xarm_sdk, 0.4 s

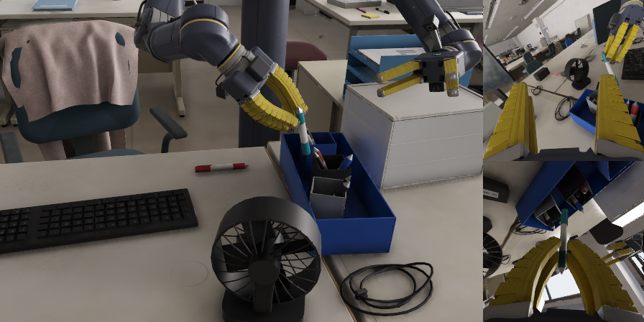R 714 59 236, 5 74 -67, -73 49 48, 10. L 684 280 302, 79 -61 -7, -60 -75 -27, 110. Camera 1582 -21 614, -88 -2 -48, -4 100 2
right.set_servo_cartesian([714.1, 58.9, 236.1, 144.1, 34.5, -146.1])
right.set_gripper_position(76)
left.set_servo_cartesian([683.7, 280.4, 301.9, -104.8, -74.0, -113.2])
left.set_gripper_position(849)

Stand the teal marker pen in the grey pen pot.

right.set_servo_cartesian([728.5, 89.2, 229.3, 172.2, 48.3, -109.5])
right.set_gripper_position(0)
left.set_servo_cartesian([683.5, 280.4, 302.0, -104.8, -74.0, -113.3])
